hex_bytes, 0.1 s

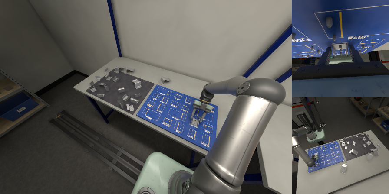R 357 627 322, -34 71 -62, 88 0 -47, 51. Base. Camera 660, 0 77 64, 100 0 0

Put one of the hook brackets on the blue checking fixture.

7EB7FD77280080080089A800800800
